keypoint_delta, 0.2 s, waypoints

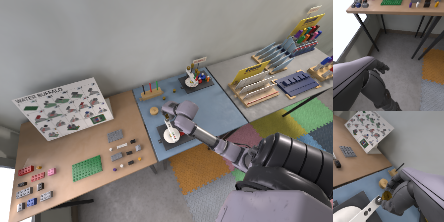R 6 713 375, -3 100 4, -71 -5 71, 20, tips 15 29 124, 22 65 125, 5 65 124, -12 43 56, -28 40 51. L -108 804 -346, 54 84 2, 78 -49 -38, 96, tips 15 12 123, 26 -105 124, 5 -106 125, -16 -106 122, -40 -102 103. Base. Head -53 60. Camera 855, 0 87 50, 100 0 0

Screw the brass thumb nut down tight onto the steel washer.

R494499495489499509510501488t501512497i499493498m500495498r500500500l500500500 L500500500501500501501500501 B500500500
